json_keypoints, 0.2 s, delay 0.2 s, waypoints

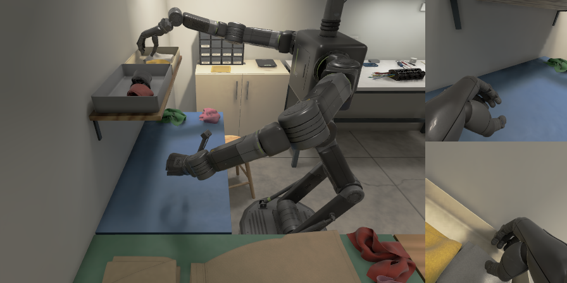R 749 -309 1192, 28 1 -96, 96 2 28, 31, tips 15 21 124, 21 67 125, 4 67 125, -13 68 122, -28 69 109. L 535 263 930, -9 -64 -76, -96 25 -10, 23, tips 15 -27 124, 21 -65 126, 4 -66 125, -13 -67 121, -28 -68 109. Base. Camera 430 1033 1538, -1 -84 -55, -100 1 0
{"right": {"points": [715.7, -309.6, 1307.7, 724.6, -309.1, 1185.4, 773.3, -308.2, 1199.5], "thumb": [14.8, 21.1, 124.4], "index": [20.8, 66.8, 125.2], "middle": [4.0, 66.8, 125.0], "ring": [-12.8, 67.6, 121.8], "little": [-27.6, 69.3, 109.2]}, "left": {"points": [545.7, 339.6, 1021.6, 514.2, 268.0, 928.0, 556.0, 257.0, 932.5], "thumb": [15.1, -27.5, 124.4], "index": [20.7, -65.4, 125.7], "middle": [4.0, -66.4, 125.3], "ring": [-12.8, -66.7, 121.5], "little": [-27.5, -68.2, 109.2]}, "base": [0.0, 0.0, 0.000]}

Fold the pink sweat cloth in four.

{"right": {"points": [705.8, -311.1, 1328.9, 716.7, -310.6, 1207.1, 761.9, -309.7, 1220.3], "thumb": [14.7, 25.5, 124.5], "index": [20.8, 66.6, 125.2], "middle": [4.0, 66.5, 125.0], "ring": [-12.8, 68.2, 121.8], "little": [-27.6, 70.2, 109.1]}, "left": {"points": [545.4, 339.3, 1021.9, 513.9, 267.5, 928.4, 556.1, 256.7, 932.8], "thumb": [15.0, -27.6, 124.4], "index": [20.7, -66.3, 125.7], "middle": [4.0, -66.3, 125.3], "ring": [-12.8, -66.6, 121.5], "little": [-27.4, -68.9, 109.1]}, "base": [0.4, 0.0, 0.000]}
